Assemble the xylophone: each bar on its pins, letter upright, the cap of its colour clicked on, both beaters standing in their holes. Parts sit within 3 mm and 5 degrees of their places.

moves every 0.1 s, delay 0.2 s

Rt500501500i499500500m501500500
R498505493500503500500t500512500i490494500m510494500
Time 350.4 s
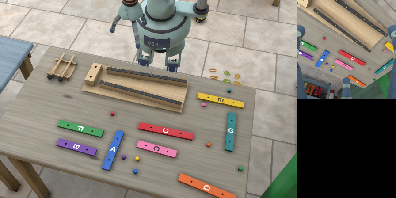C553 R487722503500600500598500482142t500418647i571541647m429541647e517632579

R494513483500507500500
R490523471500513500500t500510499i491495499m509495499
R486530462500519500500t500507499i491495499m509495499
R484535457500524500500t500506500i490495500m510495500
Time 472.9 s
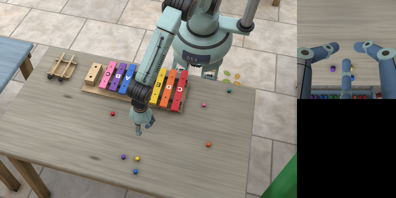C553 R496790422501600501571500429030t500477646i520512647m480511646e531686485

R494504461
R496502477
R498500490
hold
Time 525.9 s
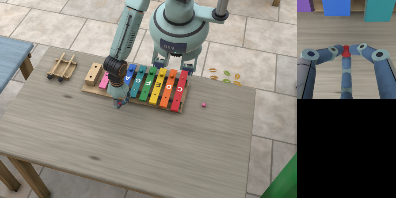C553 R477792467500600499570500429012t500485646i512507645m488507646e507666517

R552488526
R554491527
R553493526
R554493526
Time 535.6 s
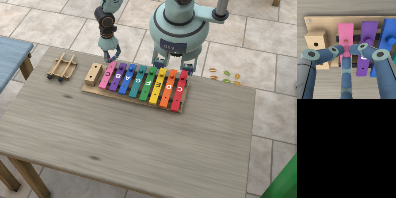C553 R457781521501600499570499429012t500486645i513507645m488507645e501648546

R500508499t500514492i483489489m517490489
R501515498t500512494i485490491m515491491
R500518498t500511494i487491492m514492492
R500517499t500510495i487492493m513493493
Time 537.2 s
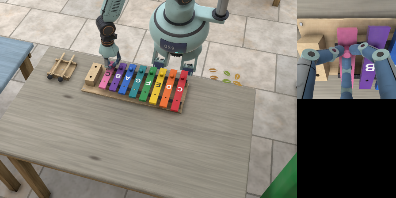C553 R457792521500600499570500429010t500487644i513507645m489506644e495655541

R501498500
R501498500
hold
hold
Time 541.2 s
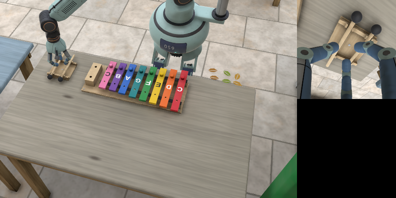C553 R395787521499600500404499526031t500476646i520512646m480512646e466682546

R501532507499499500500t500505500i496497500m505497500
R501528504t500511500i490494500m510494500
R500519501500500500500t500511500m510494500
R500509500t500502500i497498499m503498499
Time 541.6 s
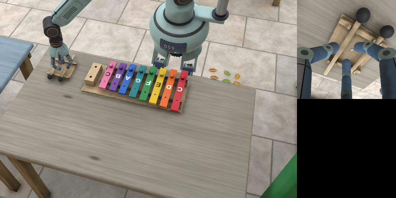C553 R396800524500600500403500526027t500479646i519511646m481511647e463688546

Rt500504498i494496497m507496497
R500501500t500506497i494496496m507496496
Rt500508497i493496497
Rt500508497i494496497m506495496
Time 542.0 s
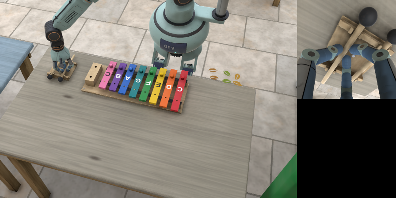C553 R396803524500600500403500526011t500485646i511507645m490506646e463690546

Rt500509496i494495496m506495496
R500499500i495495497
R500489500
R501477499498500500500
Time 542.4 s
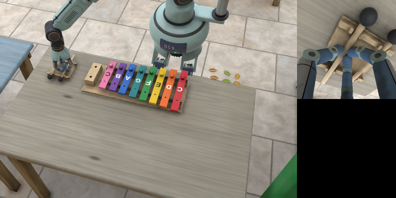C553 R396803524500600500403500526005t500486646i507506643m494506644e463690546

R510468496489498501500t500504499i500498500m501498500
R520465493480496502500
R524470493474496502500m501497499
R524476493471495502500t500505498i498497499m502496499
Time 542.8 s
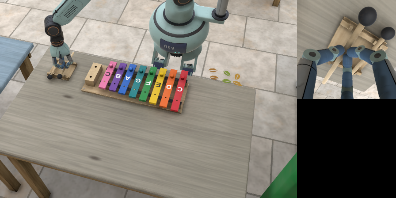C553 R401791522499599485403502523005t500487646i507506644m493506645e468677550

R522481493471495502500
R521482493470495503500
R520483493470495503500m503496498
R520484492469495503500
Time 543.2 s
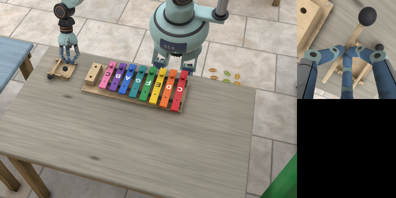C553 R409782518498587450401506515004t500488646i507506645m493506645e472667559

R519484492470495502500
R519485492470495502500
R521485491469494503500
R521487491470494503500
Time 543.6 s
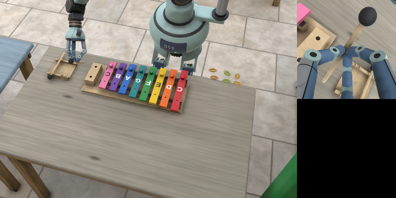C553 R418774514500557418400507505004t500488646i507506645m494506645e468670565

R522488490471495503500
R523491489472495502500
R519498491478496501500
R513504493485497501500
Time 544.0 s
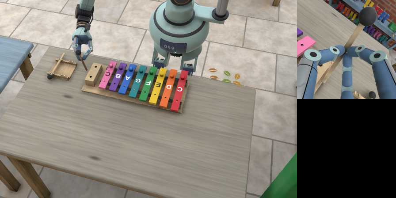C553 R427767510504517402400502496004t500488646i507506645m494506645e461680566

R508504496492498501500
hold
hold
hold
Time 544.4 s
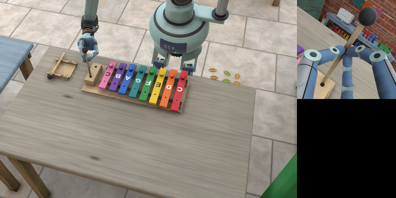C553 R432767507508499400400499492004t500488646i507506645m494506645e458687565

R499501501499500499500
R498501502
R498501502
R498501502
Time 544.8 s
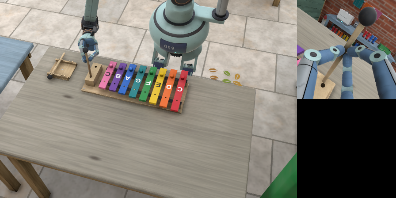C553 R432767508508498400400500492004t500488646i507506645m494506645e457688565

hold
hold
hold
R501500501501500500500
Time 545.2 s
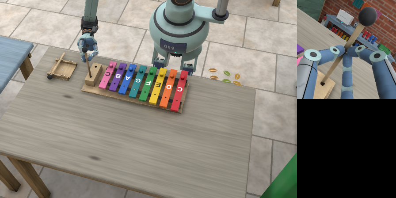C553 R431768508508498400400500492004t500488646i507506645m494506645e457688565

R501501503
R500501502501500500500
R500502500
R500503498
R499503498
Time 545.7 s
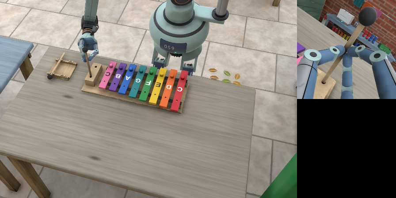C553 R431768509508499400400500492004t500488646i507506645m494506645e457688566

R499503498
R500504498
R500506499
R501507501
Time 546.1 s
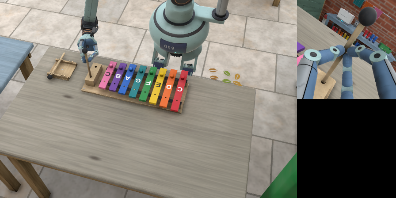C553 R431770508508499400400500492004t500488646i507506645m494506645e457690565

R501505501
hold
R500500500
hold
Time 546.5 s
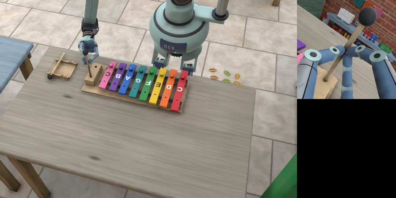C553 R431772508508499400400500492004t500488646i507506645m494506645e456691565

R500501500
R500506500
R500511500
R499515500
R499516500
R500513500
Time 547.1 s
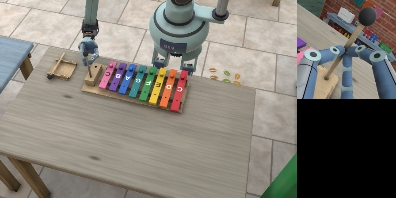C553 R431776508508499400400500492004t500488646i507506645m494506645e454695565

R500508499
R500505499
R500502500
Rt500503499i499498499m500498499
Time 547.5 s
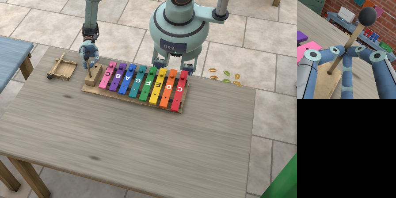C553 R431780508508499400400500492004t500488646i507506645m494506645e453699565

Rt500499500i503500501m496500501
Rt500497500i506501501m493502501
Ri506502502m493502502
Ri504502501m496502501
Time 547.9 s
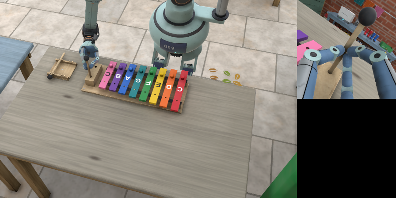C553 R431780508508499400400500492008t500487646i510506645m491506646e453699565

hold
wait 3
Rt500493500i505503500m494503500
hold
hold
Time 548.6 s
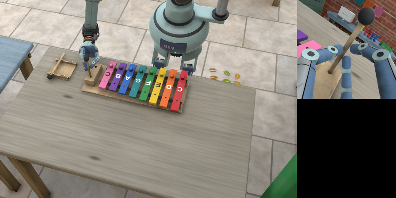C553 R431780508508499400400500492015t500484646i514508646m487508647e453699565

hold
Ri501501500
hold
hold
R500500503
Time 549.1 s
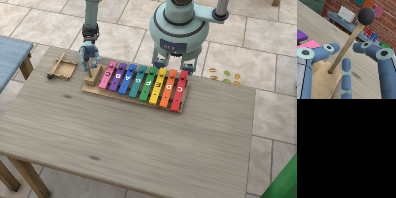C553 R431780508508499400400500492028t500478646i519511646m481511647e453699565

R500500507
R499500515
R498498520
R498487514
R500472505
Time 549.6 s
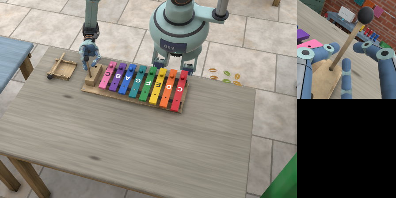C553 R431780513508500400400500492028t500478646i519511646m481511647e453699569

R500457500
R500446500
R500441500
R499444500500500500500t500498500i502501500m498501500
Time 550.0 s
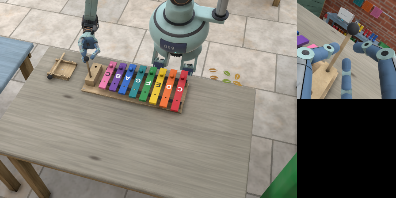C553 R430766515508500400400500492028t500478646i519511646m481511647e459683570

R492451501504501499500
R484465503511502499500m499501500
R472489506523503498500
R462514507533505496500
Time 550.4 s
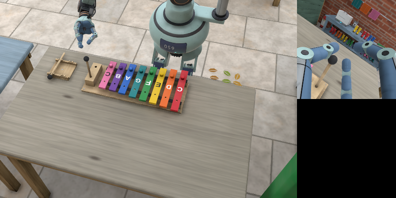C553 R428744515507505400400502493031t500476646i520512646m479512647e470665571

R459527507537506496500
R461532506539507497500
R464535506539507497500
R464537505540507497500
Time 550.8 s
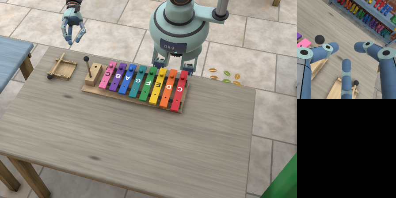C553 R413751518502550413400507502032t500476646i521512647m479512647e475661569

R464539504539507497500
R462542503539507497500
R462543503537506497500
R463543503534505498500
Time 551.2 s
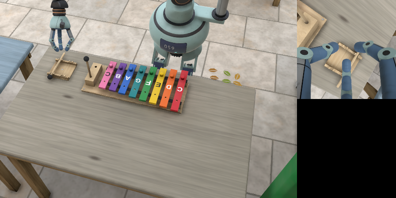C553 R397768522499589454402507516032t500476646i521512647m479512647e470670559

R470536503526504499500
R480526502516503500500
R491515502508501500500
R498506501503500500500
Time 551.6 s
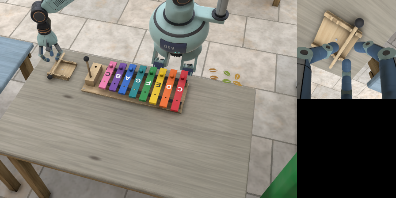C553 R382785524500600497403500525032t500476646i521512647m479512647e460692550

hold
hold
hold
hold
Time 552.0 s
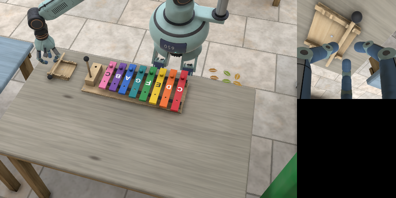C553 R381786525500600500403500525032t500476646i521512647m479512647e459694550

R501511504
R502523507500501500500
R502532508
R501532506t500505500i495497500m505497500
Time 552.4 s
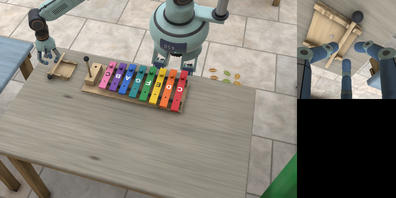C553 R382791526500600500403500526032t500476646i521512647m479512647e459696550

R501528504t500511500i490494500m511494500
R500519501500500500500t500511500i490494500m510494500
R500510500t500501500i497498499m503498499
Rt500504498i494496496m507496496
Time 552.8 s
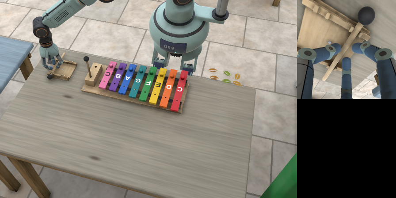C553 R382803528500600500403500526014t500485646i513508647m487508647e457702550

Rt500508496i491494494m509494494
Rt500509496i490494495m510494495
hold
hold
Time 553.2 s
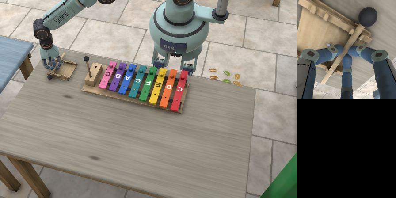C553 R382803528500600500403500526006t500485646i507506643m493506644e457702550

R500489500
R503476500498500500500
R515468500490498501500t500507497
R528466500481497501500
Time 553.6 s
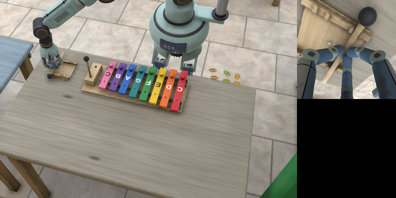C553 R382799528500600499403500526004t500486645i506505644m494505644e458698550

R534470501475496502500
R535476501472495502500
R534481501471495502500
R532483500470495502500
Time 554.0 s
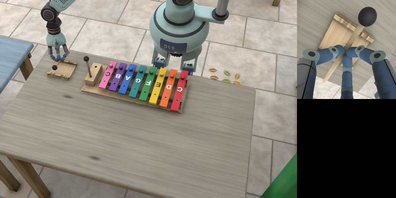C553 R396786527498594466402505519004t500487645i506505644m494505644e466676558

R530484500469495502500
R529484500469495503500
R529484500470495503500
R530485499470495503500
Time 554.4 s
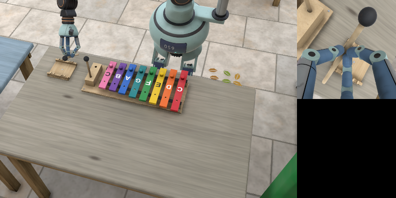C553 R409778526499570429401507509004t500487645i506505644m494505644e468669568

R530485498469494503500
R531485498469494502500
R533486498470495502500
R533488498471495503500
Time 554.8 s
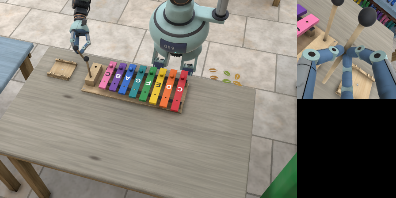C553 R424769525503528404400505498004t500487645i506505644m494505644e463674575

R528495498477496502500
R520502498485497501500
R511503499492498501500
hold
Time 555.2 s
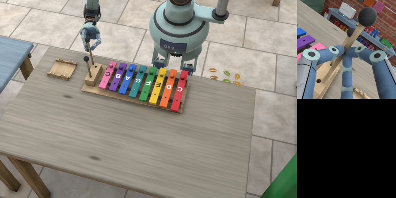C553 R434767524507502400400501493004t500487645i506505644m494505644e457684576

hold
hold
R501502503499500500500
R502504506
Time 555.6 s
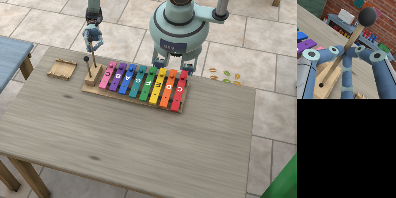C553 R436767524508499400400500492004t500487645i506505644m494505644e457686576

R501504504
R500503500
R500503498
R500503498
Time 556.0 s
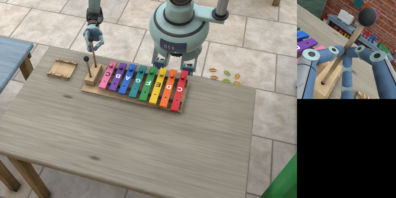C553 R436768525508498400400500492004t500487645i506505644m494505644e456687577

R499503499
R499504499
R500506499
R500507500
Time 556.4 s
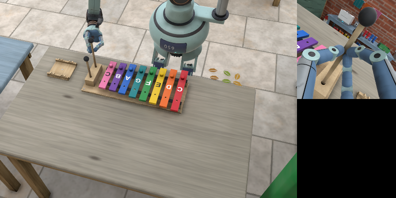C553 R436770525508498400400500492004t500487645i506505644m494505644e455689577

R500505501
hold
hold
hold
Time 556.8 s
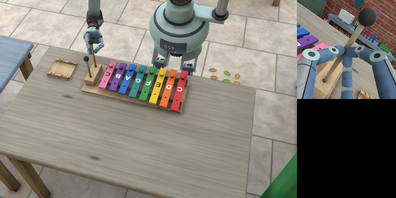C553 R436772525508498400400500492004t500487645i506505644m494505644e455691577

R500505500501500500500
R500511500
R501515500502500499500
R500515500
R500513499502500499500
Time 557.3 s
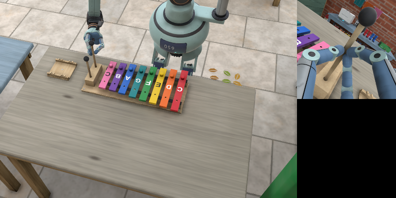C553 R436775525508499400400500492004t500487645i506505644m494505644e454693577

R500509499
hold
R500502500
Rt500505498i498497498m502497498
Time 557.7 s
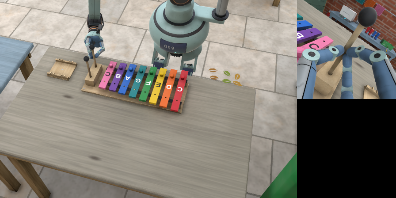C553 R436780525508502400400502492004t500487645i506505644m494505644e453696577

Rt500501500i503500501m497500501
Rt500498501i506502502m493502502
Rt500498501i506502503m493502503
Rt500498501i505502502m493502502
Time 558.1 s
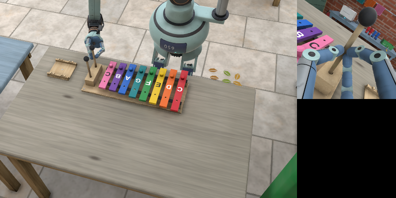C553 R436780525508502400400502492006t500486646i508506644m493506644e453696577

Rt500493500i508504501m492504501
hold
Rt500495500
hold
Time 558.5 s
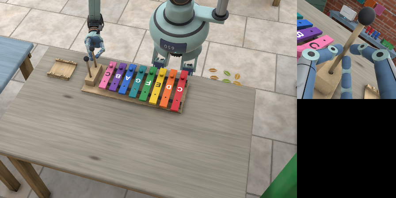C553 R436780525508502400400502492023t500480646i517510646m483510647e453696577

hold
hold
R500500503
R500500507
R499499515
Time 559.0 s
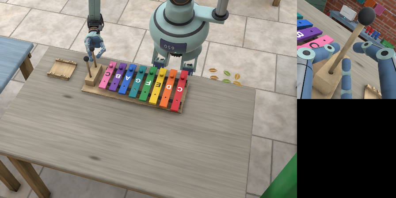C553 R436780525508502400400502492027t500478647i519511646m481511647e453696577

R499497520
R499486515
R499471506
R500455500
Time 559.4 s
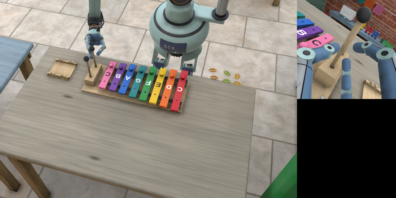C553 R435779531508502400400502492027t500478647i519511646m481511647e453694582

R500445499
R500440500
R499439500500499501500t500494500i505503500m495503500
R499447498502495505500
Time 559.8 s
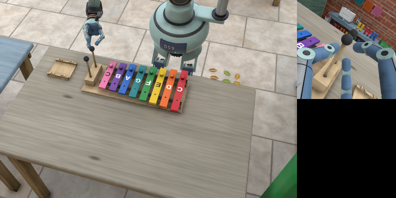C553 R435759532508502400400502492027t500478647i519511646m481511647e462675581

R499457497506490510500
R499477495512484517500
R498493494516478523500m499501500
R498501493518475525500
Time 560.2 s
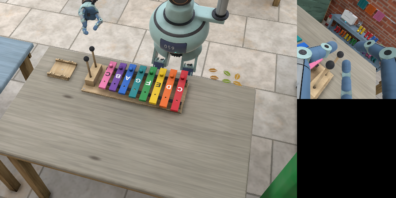C553 R436738531517511402402492482038t500473647i523513647m476513647e474660578

R498502493519474526500
R500502493519475526500
R500501493518475526500
R500500492518475526500
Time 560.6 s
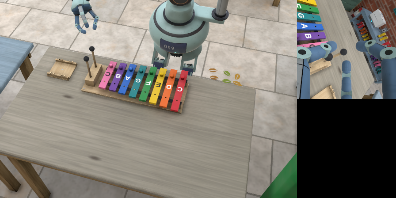C553 R436739529540546421424468443039t500472647i524514647m476514647e479656571

R501501492519475526500
R501501492519475526500
R502501492519476526500
R502502492519476526500
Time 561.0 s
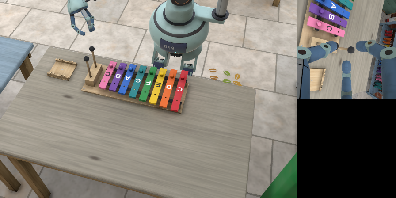C553 R436741526538580454466465412039t500472647i524514647m476514647e489650562

R503504492519475526500
R503510492517477523500
R503517493514481520500
R502523496509489512500
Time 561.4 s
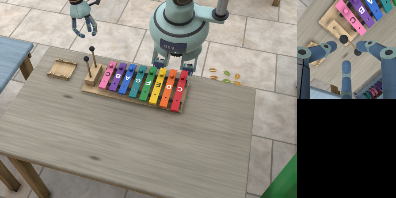C553 R436743524514598488511487401039t500472647i524514647m476514647e503644556

R501525499
R500518500
R499506500500500500500
R500500500
